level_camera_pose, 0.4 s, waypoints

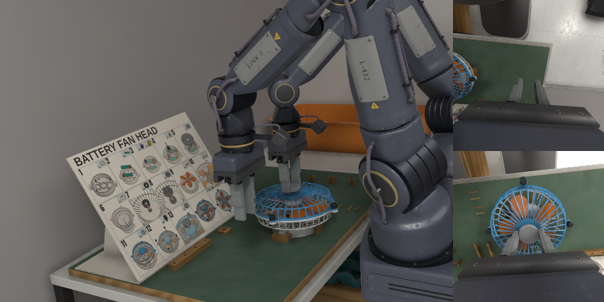R 103 459 1293, 0 100 0, -54 1 -84, 41. L -9 405 1019, 0 100 0, -53 0 -85, 24. Base. Camera 590, -3 27 96, 99 11 0
R526615573500600500446501416041 L498601505500600500447500415024 B500500500

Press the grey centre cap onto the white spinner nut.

R526616573500600500446501416031
